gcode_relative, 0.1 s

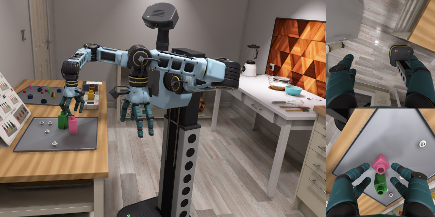R 440 -190 963, 0 0 -100, 92 40 0, 45, tips 19 -31 131, 19 31 131, -19 31 131, -19 -31 131. L 388 420 1123, 0 0 -100, 0 -100 0, 112, tips 19 66 131, 19 -66 131, -19 -66 131, -19 66 131. Base. Camera 772 1170 1482, -51 -79 -33, -85 52 7

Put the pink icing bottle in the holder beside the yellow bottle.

T1 G91 G1 X-0.1 Y-0.1 Z-6.7 A0.0 B0.0 C0.0 S45.6
